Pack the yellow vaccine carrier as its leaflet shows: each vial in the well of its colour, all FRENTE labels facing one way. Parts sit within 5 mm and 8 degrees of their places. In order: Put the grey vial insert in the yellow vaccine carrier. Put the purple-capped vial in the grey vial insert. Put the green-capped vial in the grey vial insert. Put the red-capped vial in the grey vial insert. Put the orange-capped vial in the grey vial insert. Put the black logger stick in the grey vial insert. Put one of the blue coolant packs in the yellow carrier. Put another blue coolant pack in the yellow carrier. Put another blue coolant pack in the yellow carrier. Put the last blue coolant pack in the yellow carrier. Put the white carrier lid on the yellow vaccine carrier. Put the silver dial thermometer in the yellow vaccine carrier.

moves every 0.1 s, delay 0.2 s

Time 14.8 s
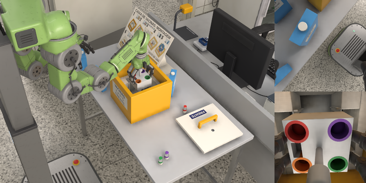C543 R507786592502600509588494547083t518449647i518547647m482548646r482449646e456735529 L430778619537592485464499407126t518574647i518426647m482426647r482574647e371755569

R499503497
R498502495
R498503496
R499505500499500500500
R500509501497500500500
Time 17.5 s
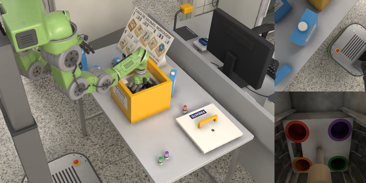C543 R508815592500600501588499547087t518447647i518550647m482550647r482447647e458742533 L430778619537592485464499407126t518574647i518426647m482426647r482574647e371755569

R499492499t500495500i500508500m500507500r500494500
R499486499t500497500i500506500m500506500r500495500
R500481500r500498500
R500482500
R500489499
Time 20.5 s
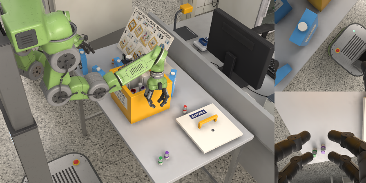C543 R526782535502598481597503526024t518479647i518519647m482520647r482480647e457733513 L430778619537592485464499407126t518574647i518426647m482426647r482574647e371755569

R514520457495505497500
R513524459495505497500
R513528461495505498500
R511533465496504498500
R510536470497503498500
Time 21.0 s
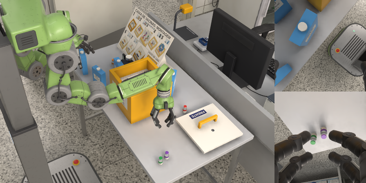C543 R533793513503596473599502516025t518480646i518520646m482520647r482480647e458741508 L430778619537592485464499407126t518574647i518426647m482426647r482574647e371755569

R507540477498501498500
R505541484499500498500
R501535492
R500524498
R499512501
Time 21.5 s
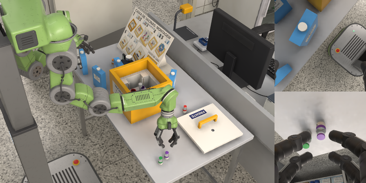C543 R537813500503595469599501512025t518480646i518520646m482520647r482480647e460748505 L430778619537592485464499407126t518574647i518426647m482426647r482574647e371755569

R499504501
hold
hold
hold
hold
R499499501
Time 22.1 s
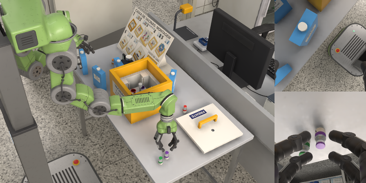C543 R538818500504595469599500513025t518480646i518520646m482520647r482480647e460749505 L430778619537592485464499407126t518574647i518426647m482426647r482574647e371755569

hold
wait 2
R499503500
R499506499
R499510499
R499512498
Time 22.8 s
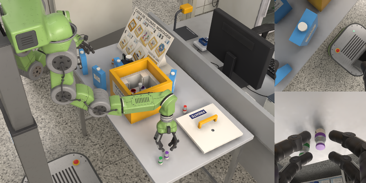C543 R537818500504595469599500513025t518480646i518520646m482520647r482480647e460749505 L430778619537592485464499407126t518574647i518426647m482426647r482574647e371755569

R499511499
R499508499
R499504500
R499501500500501499500
hold
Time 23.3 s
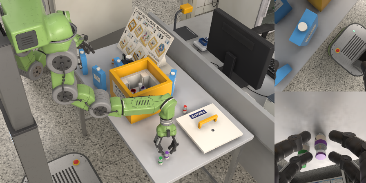C543 R537824500504595469599500513025t518480646i518520646m482520647r482480647e460750505 L430778619537592485464499407126t518574647i518426647m482426647r482574647e371755569

R499499500500500500500
Rm500491500r500509500
Rr500510500
Rm500491500r500509500
Rm500492499r500508499
Rm500488497r500512497
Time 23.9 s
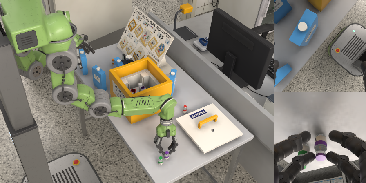C543 R537824500504595469599500512025t518480646i518520646m482515647r482485647e460750505 L430778619537592485464499407126t518574647i518426647m482426647r482574647e371755569

Rm500487496r500514495
Rm500485495r500516494
Rm500484493r500517493
Rm500483493
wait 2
R499492500
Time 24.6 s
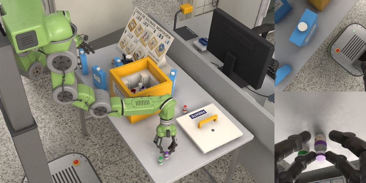C543 R537824500504595469599500512025t518480646i518520646m482514648r482486648e460750505 L430778619537592485464499407126t518574647i518426647m482426647r482574647e371755569

R499482501
R498468505500499500500
R495458511500497500500
R492453520500491500500
R489454528500485500500
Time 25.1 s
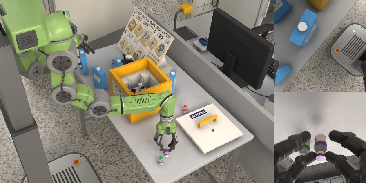C543 R537817500504595469599500513025t518480646i518520646m482514648r482487648e459749505 L430778619537592485464499407126t518574647i518426647m482426647r482574647e371755569

R488458535499478501500
R487463539499472501500
R486469540500468501500e486500504 Le500499500
R485472541500467501500e486501503
R485474541500467501500e489499503
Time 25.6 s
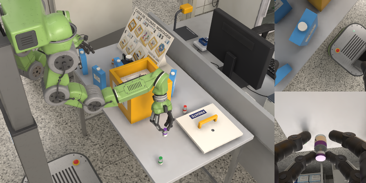C543 R533797513512595471593499537025t518480646i518520646m482514648r482487648e452746508 L430778619537592485464499407126t518574647i518426647m482426647r482574647e371755570

R485475541500466501500e491497504
R485475542500466501500e494498504
R485476542500466501500
R486475542500466500500
R486476542501466500500
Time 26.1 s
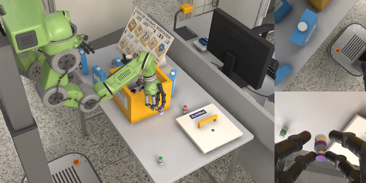C543 R526782537527595483552500585025t518480646i518520646m482514648r482487648e446745509 L430778619537592485464499407126t518574647i518426647m482426647r482574647e371755569

R486476541501467501500
R486475541500467501500
R486476541500467500500
R486476541500467500500
R487477542501467501500
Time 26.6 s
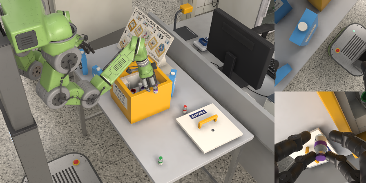C543 R520770559531595501495501600025t518480646i518520646m482514648r482487648e447743513 L430778619537592485464499407126t518574647i518426647m482426647r482574647e371755569

R486479543500466501500
R486484544500466500500
R486490544501467500500
R486505542501467501500
R488522536501468501500
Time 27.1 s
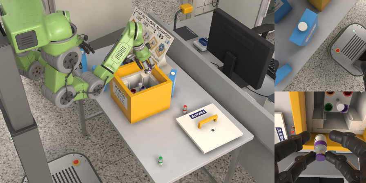C543 R513759581525595517440501580025t518480646i518520646m482514648r482487648e451738522 L430778619537592485464499407126t518574647i518426647m482426647r482574647e371755569

R492539523501471500500
R497550510501475500500
R499556501501482500500
R500556498501489500500
R500554497501495499500
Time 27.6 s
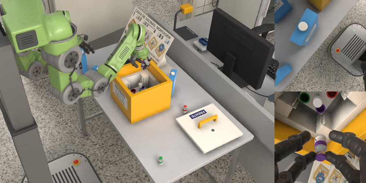C543 R508772598512595528407500538025t518480646i518520646m482514648r482487648e454742527 L430778619537592485464499407126t518574647i518426647m482426647r482574647e371755569

R500550497
R500539497
R500526498
R500513498
hold
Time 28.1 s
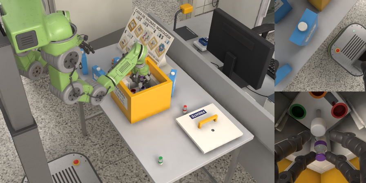C543 R508798598508595529404500527025t518480646i518520646m482514648r482487648e452751523 L430778619537592485464499407126t518574647i518426647m482426647r482574647e371755569

hold
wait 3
R499500499
hold
hold
R500499499
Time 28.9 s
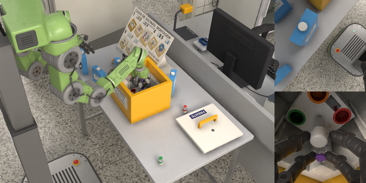C543 R509801597509595530404500528025t518480646i518520646m482514648r482487648e451752522 L430778619537592485464499407126t518574647i518426647m482426647r482574647e371755569

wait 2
R499501499
R500503498499500500500
R500504497
R500504498
R499505498
R499505499500499500500
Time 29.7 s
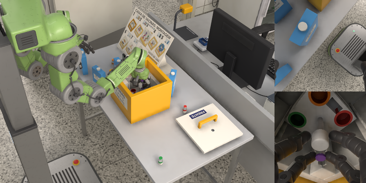C543 R509803597509595529404501528025t518480646i518520646m482514648r482487648e451752522 L430778619537592485464499407126t518574647i518426647m482426647r482574647e371755569

R499505499
R500505500
R500506500
R499505500
R499505500
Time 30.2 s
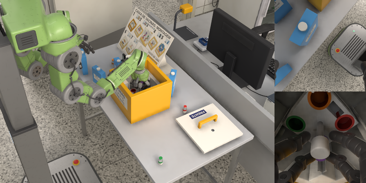C543 R509806597509595529404500527025t518480646i518520646m482514648r482487648e451752522 L430778619537592485464499407126t518574647i518426647m482426647r482574647e371755569

R499504500
R499503500
R499501499
hold
hold
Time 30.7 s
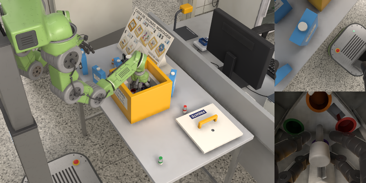C543 R509808597509595529404500527025t518480646i518520646m482514648r482487648e451753522 L430778619537592485464499407126t518574647i518426647m482426647r482574647e371755569

hold
Rm500498499r500502499
Rm500499500r500501500
Rt500499500i500501500m500501500r500499500
R500498500t500498500i500502500m500501500r500499500
R500491500t500497500i500503500m500502500r500498500
R500482499t500499500i500501500
R500468499t500501500i500499500
R500457497t500503500i500498500m500502499r500498499e505494504 Le500499500
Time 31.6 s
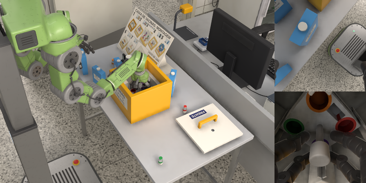C543 R509808597509595529404500527027t518478647i518521646m482516648r482485648e451753522 L430778619537592485464499407126t518574647i518426647m482426647r482574647e371755569

R502448494t500502500m500505499r500495499
R505445489499500501500m500504499r500495499
R510447481497500501500r500497499
R515454472496500502500
R521468460495500502500
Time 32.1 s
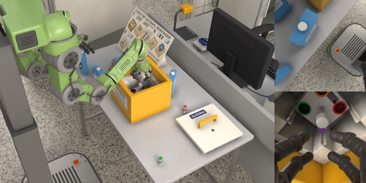C543 R510786595509595529404501527025t518480646i518521646m482520647r482480647e453749523 L430778619537592485464499407126t518574647i518426647m482426647r482574647e371754569

R525483452495500502500
R526499449494500502500
R526509448494500502500
R524516448493500502500
R522517448494500501500
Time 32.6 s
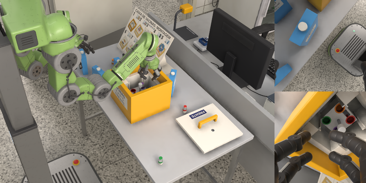C543 R520772575506597522404500528025t518480646i518521646m482521647r482479647e459742520 L430778619537592485464499407126t518574647i518426647m482426647r482574647e371755569

R518518448494500501500
R515518447494500501500
R512518446493500501500
R509518445493500501500
R506518445494500501500
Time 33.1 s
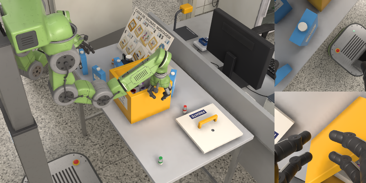C543 R530781548503599512404500527025t518480646i518521646m482521647r482479647e461744512 L430778619537592485464499407126t518574647i518426647m482426647r482574647e371755569

R502518445494500501500
R499518444493500501500
R496518444493500501500
R495518445494500501500
R494519446494500501500
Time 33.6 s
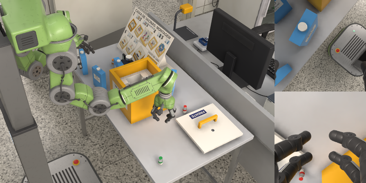C543 R533791519500600502404500527025t518480646i518521646m482521647r482479647e459748505 L430778619537592485464499407126t518574647i518426647m482426647r482574647e371755569

R494522447495500501500
R494526450495500501500
R495532458
R495537468
R497533482
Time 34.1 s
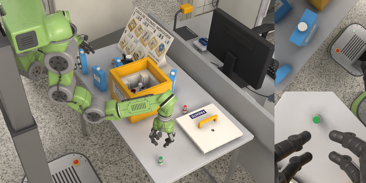C543 R530802492497600494404499527025t518480646i518521646m482521647r482479647e456753499 L430778619537592485464499407126t518574647i518426647m482426647r482574647e371755569

R498525493
R499512499
R499504501
hold
hold
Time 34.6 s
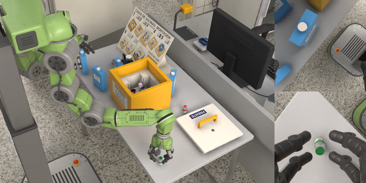C543 R529816483497600492404499527025t518480646i518521646m482521647r482479647e454757497 L430778619537592485464499407126t518574647i518426647m482426647r482574647e371755569

hold
hold
hold
R499499501
hold
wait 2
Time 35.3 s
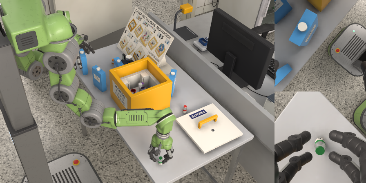C543 R529816483498600492404500527025t518480646i518521646m482521647r482479647e454757497 L430778619537592485464499407126t518574647i518426647m482426647r482574647e371755569

R499505499499499500500
R500510499
R500513500
R500512500
R499508500
hold
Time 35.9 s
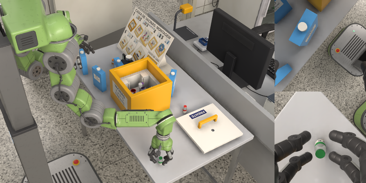C543 R529820483497600491404500526025t518480646i518521646m482521647r482479647e454758497 L430778619537592485464499407126t518574647i518426647m482426647r482574647e371755569

hold
hold
Rm500490500r500509500
hold
Rm500490499r500510500
Rm500493499r500508499
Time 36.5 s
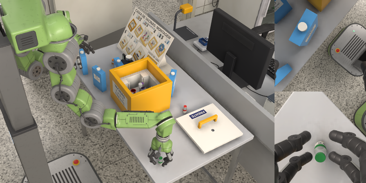C543 R529822483498600491403500526025t518480646i518521646m482519647r482481647e454758497 L430778619537592485464499407126t518574647i518426647m482426647r482574647e371755569

Rm500489497r500511498
Rm500486496r500513497
Rm500485494r500514495
Rm500483493r500517493
hold
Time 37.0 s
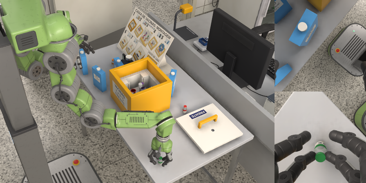C543 R529822483498600491404500526025t518480646i518521646m482514648r482486649e454758497 L430778619537592485464499407126t518574647i518426647m482426647r482574647e371755569

hold
R499491500
R499481500
R500468503
R500458507
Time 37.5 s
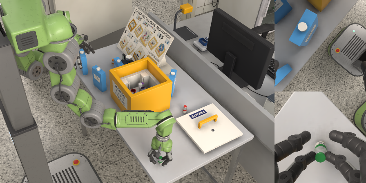C543 R529820483498600491404500526025t518480646i518521646m482513648r482486648e454758497 L430778619537592485464499407126t518574647i518426647m482426647r482574647e371755569

R501450515
R502449523
R504454532500503501500
R505460539500507501500
R506467545500514501500
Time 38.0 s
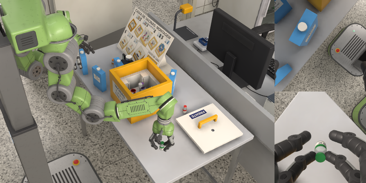C543 R530798490499600491404501526025t518480646i518521646m482513648r482486648e455753499 L430778619537592485464499407126t518574647i518426647m482426647r482574647e371755569

R507473550500521501500
R506478553501526500500
R505481554501529500500
R502483554501531500500
R499482554501531500500e510467518 Le500501500
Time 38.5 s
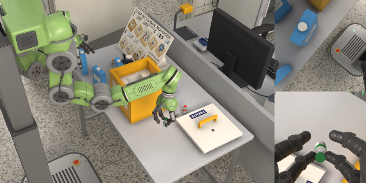C543 R534783514495600491417501556025t518480646i518521646m482513648r482486648e463741505 L430778619537592485464499407126t518574647i518426647m482426647r482574647e371755569

R495482553501531500500
R492482553501531500500
R488483553501531500500
R486482552501531499500
R482483551501531499500
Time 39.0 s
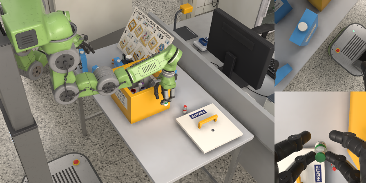C543 R533775542491600495459501591025t518480646i518521646m482513648r482486648e468726515 L430778619537592485464499407126t518574647i518426647m482426647r482574647e371755569

R479483550501531500500e497485518 Le500501500
R476484549501529500500e496487517 Le500502501
R475486548501527500500e495487518 Le501503501
R474492548501520500500
R474499547501513500500
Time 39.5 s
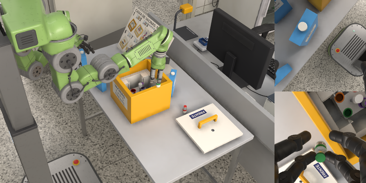C543 R523767569492600500511501599025t518480646i518521646m482513648r482486648e466717524 L430778619537592485464499407126t518574647i518426647m482426647r482574647e371755569

R477515542501507500500
R482531532
R489546518
R496553506
R500554499
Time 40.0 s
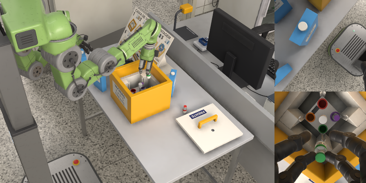C543 R512774590492600502528501596025t518480646i518521646m482513648r482486648e464716533 L430778619537592485464499407126t518574647i518426647m482426647r482574647e371755570

R500550497
R500538498e500521499
R500526498
R500513498
hold
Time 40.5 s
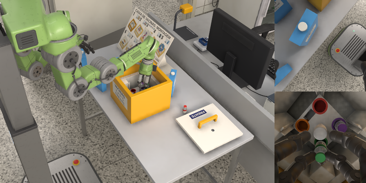C543 R512797591491600502528501596025t518480646i518521646m482513648r482486648e464728534 L430778619537592485464499407126t518574647i518426647m482426647r482574647e371755570

hold
R500499499
hold
R501501500499500500500e501501501 Le499496499
R501504500e503501504
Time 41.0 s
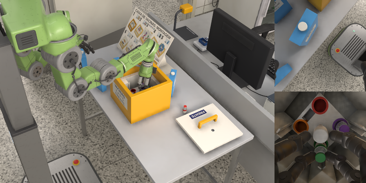C543 R512800590492600502528500596025t518480646i518521646m482513648r482486648e464730534 L430778619537592485464499407126t518574647i518426647m482426647r482574647e372756570

R501505500499500500500
R500505499
R499505499
R499505499
R499505499
